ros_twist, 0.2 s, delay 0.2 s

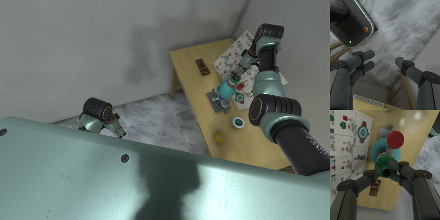R 652 -267 1001, 0 0 -100, -71 70 0, 10, tips 0 -13 144, 12 13 146, -12 15 146. L 271 279 918, 0 0 -100, 62 79 0, 36, tips 0 27 145, 12 -27 147, -12 -26 146. Base. Camera 113 12 1605, 41 8 -91, 20 -98 0

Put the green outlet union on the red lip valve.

right_twist: {linear: {x: -0.003, y: 0.007, z: 0.003}, angular: {x: 0.00, y: 0.00, z: -2.09}}
right_gripper: {position: 0.000}
right_thumb: {thumb_x: 0.000, thumb_y: 0.000, thumb_z: 0.000}
right_index: {index_x: 0.000, index_y: 0.000, index_z: 0.000}
right_middle: {middle_x: 0.000, middle_y: 0.000, middle_z: 0.000}
left_twist: {linear: {x: 0.000, y: 0.000, z: 0.000}, angular: {x: 0.00, y: 0.00, z: 0.00}}
left_gripper: {position: 0.036}
left_thumb: {thumb_x: 0.000, thumb_y: 0.000, thumb_z: 0.000}
left_index: {index_x: 0.000, index_y: 0.000, index_z: 0.000}
left_middle: {middle_x: 0.000, middle_y: 0.000, middle_z: 0.000}
cmd_vel: {linear: {x: 0.000, y: 0.000}, angular: {z: 0.00}}
